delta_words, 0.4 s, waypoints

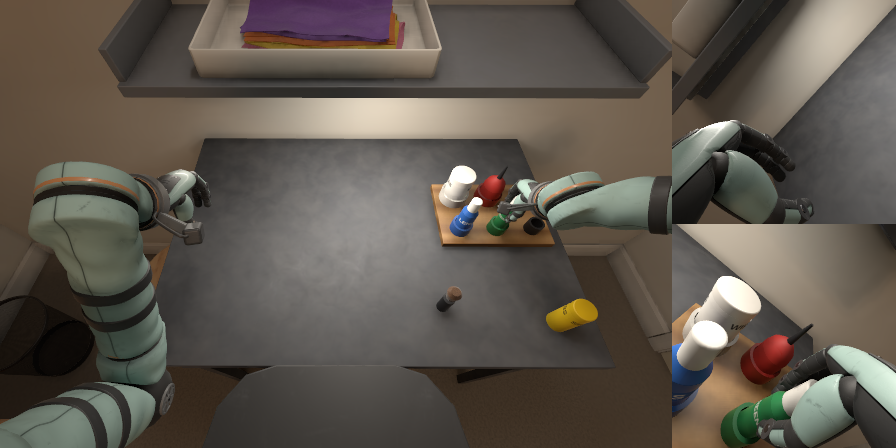R 363 536 362, 0 100 3, 30 -3 95, 21, tips 12 22 104, 17 55 105, 3 55 105. L -215 405 270, 0 100 7, -1 7 -100, 29, tips 13 -19 104, 18 -60 105, 3 -60 105. Base. Head 0 52. Camera 625, 0 85 52, 100 0 0

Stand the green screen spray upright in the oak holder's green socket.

R down 7 tipaway 0 close 15t501520494i500488496m501492497 L right 0 open 1t500500500i500501500m500500500 B501501500
